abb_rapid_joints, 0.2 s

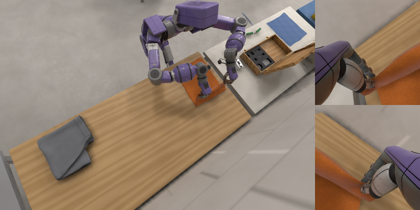R joints 118 33 -72 107 46 -89 67, 606 -72 927, 13 0 -99, 99 -1 13, 0, tips 14 36 124, 20 51 126, 3 49 126, -12 47 121. L joints 135 49 -93 110 58 -71 66, 609 156 927, 13 0 -99, -99 1 -13, 0, tips 16 -35 125, 23 -50 126, 4 -50 125, -12 -47 122. Torso joints 290. Base. Camera 718 -662 1868, -21 26 -94, 52 85 12
T_ROB_R: MoveAbsJ [118.3,33.5,-72.3,106.8,46.4,-89.1,67.3], vmax, fine, tool0;
T_ROB_R: g_MoveTo 0.0;
T_ROB_R: Set_thumb [14.4,35.8,124.5];
T_ROB_R: Set_index [20.1,50.7,125.6];
T_ROB_R: Set_middle [2.6,48.6,125.6];
T_ROB_R: Set_ring [-12.3,47.2,121.5];
T_ROB_L: MoveAbsJ [134.9,48.8,-93.1,109.5,57.6,-71.0,66.4], vmax, fine, tool0;
T_ROB_L: g_MoveTo 0.0;
T_ROB_L: Set_thumb [15.6,-35.4,124.9];
T_ROB_L: Set_index [22.9,-50.1,125.6];
T_ROB_L: Set_middle [3.9,-49.6,125.2];
T_ROB_L: Set_ring [-12.4,-47.4,121.9];
Set_torso [289.5];
Set_base [0.0,0.0,0.0];

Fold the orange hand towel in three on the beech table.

T_ROB_R: MoveAbsJ [116.4,34.9,-72.9,111.5,43.9,-89.8,70.2], vmax, fine, tool0;
T_ROB_R: Set_thumb [17.0,57.6,116.5];
T_ROB_R: Set_index [19.5,36.8,119.4];
T_ROB_R: Set_middle [4.8,42.2,122.6];
T_ROB_L: MoveAbsJ [133.4,51.0,-93.6,114.5,53.7,-71.3,69.9], vmax, fine, tool0;
T_ROB_L: Set_thumb [16.8,-58.6,116.1];
T_ROB_L: Set_index [19.5,-36.2,120.3];
T_ROB_L: Set_middle [4.7,-44.7,122.4];
